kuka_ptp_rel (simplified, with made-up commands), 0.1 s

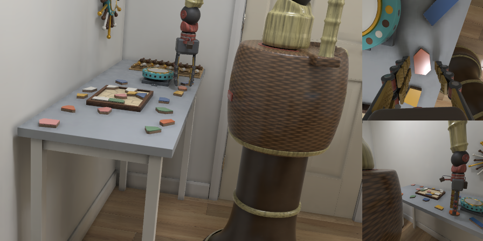R joints 54 31 32 104 2 13 34, 311 -376 40, 0 1 -100, -100 -1 0, 48. Torso joints 309. Base. Camera 601 1467 457, -15 -94 -30, -99 13 10

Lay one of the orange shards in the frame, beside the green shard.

PTP_REL {A1 0.00, A2 0.34, A3 0.15, A4 -0.21, A5 0.03, A6 -0.30, A7 -0.03}
